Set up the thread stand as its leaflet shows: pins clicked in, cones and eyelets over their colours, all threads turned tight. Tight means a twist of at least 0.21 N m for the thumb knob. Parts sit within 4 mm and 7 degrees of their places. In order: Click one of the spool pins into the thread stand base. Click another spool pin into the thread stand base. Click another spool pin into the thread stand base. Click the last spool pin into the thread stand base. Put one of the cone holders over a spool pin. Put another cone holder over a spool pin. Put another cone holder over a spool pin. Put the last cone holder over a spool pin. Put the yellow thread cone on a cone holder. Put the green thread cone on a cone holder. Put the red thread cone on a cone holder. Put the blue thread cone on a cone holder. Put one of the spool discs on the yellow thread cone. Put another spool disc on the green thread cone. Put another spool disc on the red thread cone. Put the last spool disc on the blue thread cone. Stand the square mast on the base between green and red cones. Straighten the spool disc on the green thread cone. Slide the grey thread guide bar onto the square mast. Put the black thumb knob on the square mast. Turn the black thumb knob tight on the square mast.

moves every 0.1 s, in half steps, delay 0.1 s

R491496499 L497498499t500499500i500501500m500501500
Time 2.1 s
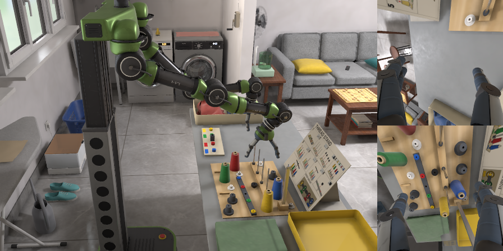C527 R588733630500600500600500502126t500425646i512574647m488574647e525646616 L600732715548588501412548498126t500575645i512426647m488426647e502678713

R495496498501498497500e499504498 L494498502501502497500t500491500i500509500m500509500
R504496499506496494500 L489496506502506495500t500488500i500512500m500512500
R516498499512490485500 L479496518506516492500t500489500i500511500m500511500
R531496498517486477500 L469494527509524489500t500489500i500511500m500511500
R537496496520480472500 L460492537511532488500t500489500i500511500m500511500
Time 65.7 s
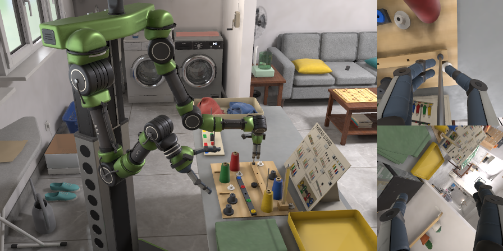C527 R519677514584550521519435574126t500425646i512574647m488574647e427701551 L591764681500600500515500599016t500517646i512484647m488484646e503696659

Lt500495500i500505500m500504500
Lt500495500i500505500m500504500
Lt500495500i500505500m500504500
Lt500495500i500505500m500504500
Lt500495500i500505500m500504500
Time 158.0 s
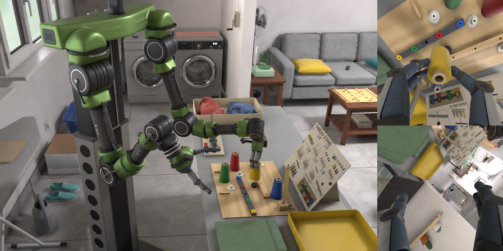C527 R519677514584549521519435574126t500425646i512574647m488574647e427701551 L580742628500600499542501591035t500526645i512474646m488474646e495698645

L463464625502494499500
L463464625502494499500
L463466625500492500500
L463466625
L463468625502494499500
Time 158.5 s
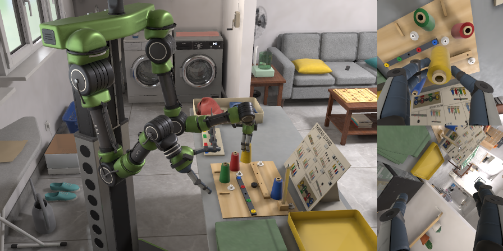C527 R519677514584549521519435574126t500425646i512574647m488574647e427701550 L573734656500600499538501593035t500526645i512474646m488474646e484701653

L463470627503494501500
L463470627503492501500
L463470627
L461472626502494499500
L461474626502494499500
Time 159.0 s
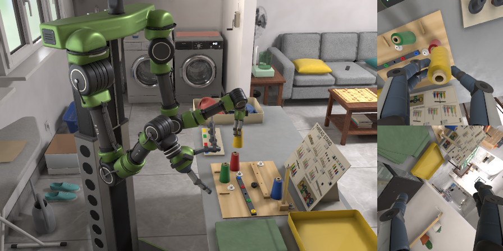C527 R519677514584549521519435574126t500425646i512574647m488574647e427701550 L565728683500600499534501594035t500526645i512474646m488474646e479702657

L461474627502492499500
L463474627502492499500
L463474627500494500500
L461476627500494500500
L461476627502494499500
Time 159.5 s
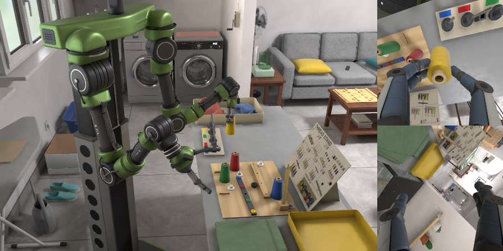C527 R519677514584549521519435574126t500425646i512574647m488574647e427701550 L558723711500600499529501596035t500526645i512474646m488474646e480702661

L461476627503492501500
L461476627
L461478627502494499500
L461480627502494499500
L461480627502492499500
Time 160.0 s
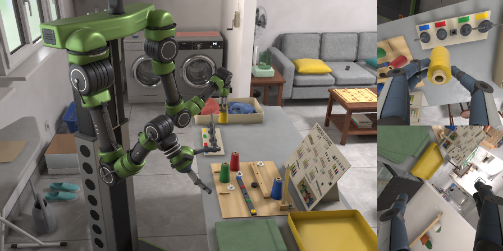C527 R519677515584550521519435574126t500425646i512574647m488574647e427701550 L550718739500600499524501597035t500526645i512474646m488474646e486700671

L461478627m500511497
L461478627500494500500
L459478628502494499500
L461480626502492499500
L460486624502492499500
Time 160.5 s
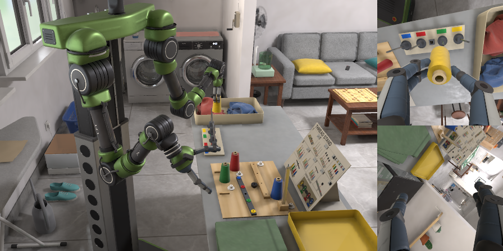C527 R519677515584550521519435574126t500425646i512574647m488574647e427701550 L542714767500600499519501598035t500526645i512474646m488474646e491695686

L464494616
L471508588502496499500
L481518555
L489516525
hold
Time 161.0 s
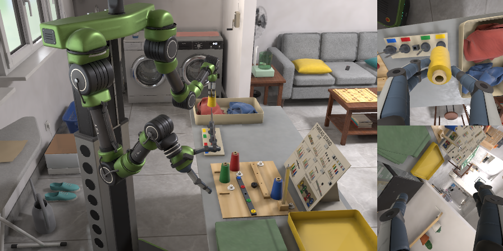C527 R519677515584550521519435574126t500425646i512574647m488574647e427701550 L537716787500600499516501599035t500526645i512474646m488474646e493688699

hold
L497498499
hold
hold
hold
L495498498
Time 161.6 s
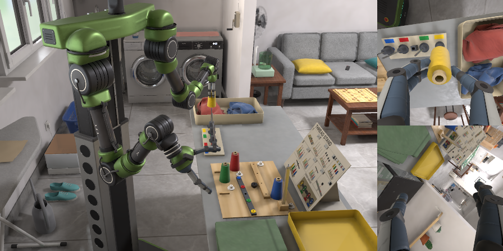C527 R519677515584550521519435574126t500425646i512574647m488574647e427701550 L537716788500600500516500599035t500526645i512474646m488474646e493688700

hold
hold
hold
L495508498
L495522498497500499500
L495540498
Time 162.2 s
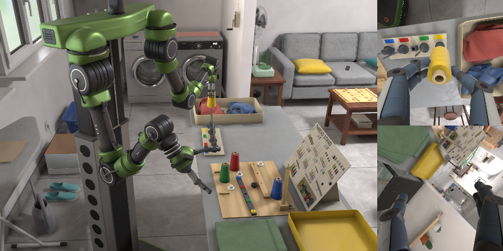C527 R519677515584550521519435574126t500425646i512574647m488574647e427701550 L536717788501600500516500599035t500526645i512474646m488474646e493689699

L496554499
L497574499
L497592499
L497604499
L497606499
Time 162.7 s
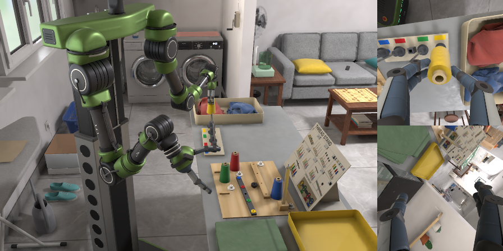C527 R519677515584550521519435574126t500425646i512574647m488574647e427701550 L536730788501600499516501599035t500526645i512474646m488474646e491690697

L497596499
L497580499
L497558499
L497536499501500497500
L497516499
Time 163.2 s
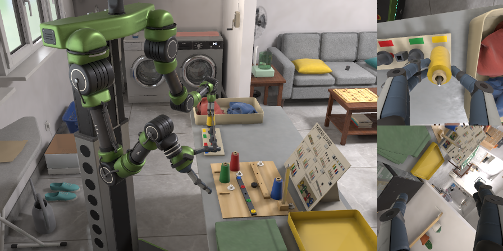C527 R519677515584550521519435574126t500425646i512574647m488574647e427701550 L536750788501600499516501599035t500526645i512474646m488474646e490691696

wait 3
Lt500494499i500505499m500506499
Lt500499500i500501500m500501500
Lt500501500i500498500m500498500
Lt500502500i500497500m500497500
L497500499t500504500i500496500m500496500
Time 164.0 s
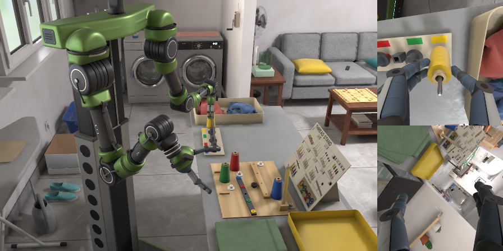C527 R519677515584550521519435574126t500425646i512574647m488574647e427701550 L536753788502600499516501599038t500528645i512472647m488472647e490691695

Lt500507500i500493500m500493500
hold
hold
Lt500502500
hold
hold
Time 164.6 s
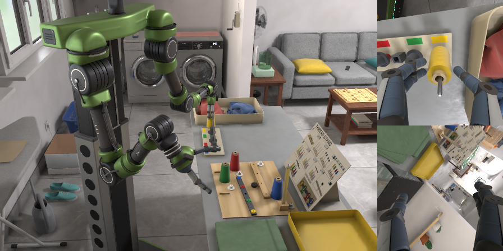C527 R519677515584550521519435574126t500425646i512574647m488574647e427701550 L536753787502600499516501599053t500536645i512465647m488465647e490691695

hold
L498480501t500503500i500498500m500498500
L498460501
L498428501m500498500
L496408495
L499396477
L500402451
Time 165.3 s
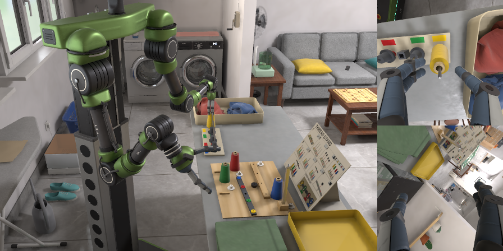C527 R519677515584550521519435574126t500425646i512574647m488574647e427701550 L536743788502600499516500599057t500538645i512464647m488464647e490691695

L503426416
L505454386501502502500
L505478367
L507492360498502501500
L507502360498502501500
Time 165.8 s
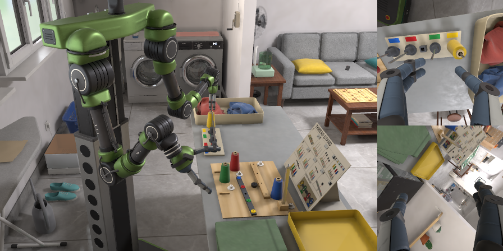C527 R519677515584550521520435574126t500425646i512574647m488574647e427701550 L537728770501600500517499599057t500538645i512464647m488463647e487696684

L507506360
L508510362498504501500
L508512362
L508514362
L508516362498502501500
